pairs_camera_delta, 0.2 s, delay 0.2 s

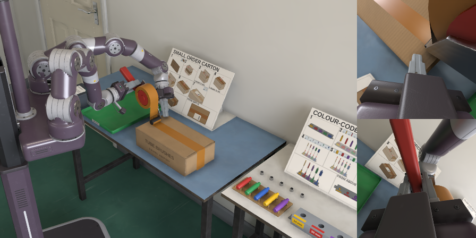R -199 -160 2126, 72 -37 58, 38 -48 -79, 26. L -61 -22 2142, 12 98 -12, -94 16 31, 0. Base. Camera 2014, 0 -84 -54

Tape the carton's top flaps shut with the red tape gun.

R: position x=-29 y=-4 z=+35 rotation rx=-3.0 ry=+0.8 rz=-2.5 grip=-26 | L: position x=-1 y=+7 z=+5 rotation rx=+0.5 ry=-0.4 rz=+0.2 grip=+1 | base forward=+0 left=+0 turn_left=+0.0
